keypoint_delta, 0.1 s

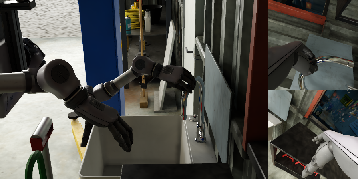R -96 490 820, 0 100 0, 100 0 -4, 96, tips 15 -12 123, 26 105 124, 5 106 125, -16 106 122, -40 102 103. L 198 590 1381, 71 69 12, -53 42 73, 9, tips 15 -32 124, 21 -56 125, 5 -57 124, -12 -63 121, -30 -56 110. Base. Camera 1772, -2 39 92, 100 4 0

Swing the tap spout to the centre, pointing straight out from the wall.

R500500500 L503497497506496492496504506t502483494i499509496m500502498r500500500l500502500 B500500500
